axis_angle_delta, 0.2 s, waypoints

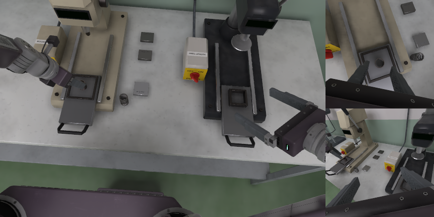R 385 -380 337, 67 51 -54, 63 -78 4, 110. L 527 177 133, 29 -16 -94, -51 -86 -1, 56. Camera 132 -134 865, 39 -1 -92, 7 -100 4

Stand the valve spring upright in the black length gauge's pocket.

right position: 0.0 0.0 0.0; rotation: -0.80 -0.55 -0.23 0.1
left position: -2.0 1.2 3.8; rotation: -0.05 1.00 -0.05 0.3
